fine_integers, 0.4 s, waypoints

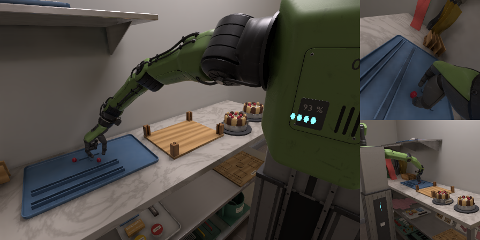R 164 -750 868, 0 -1 -100, 95 -31 0, 18, tips 15 23 125, 15 70 125, 6 44 74, -10 40 66. Base. Camera 411 15 1323, -66 -64 -39, -69 73 -3
16409,-74964,86770,25406,18352,-85,1813,1501,2347,12463,1522,6961,12528,647,4360,7384,-1003,4049,6595,0,0,0

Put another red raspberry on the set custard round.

16456,-75090,84334,25419,18450,-49,1788,1519,2410,12382,1511,6976,12525,643,4359,7365,-1001,4059,6546,-2,0,1
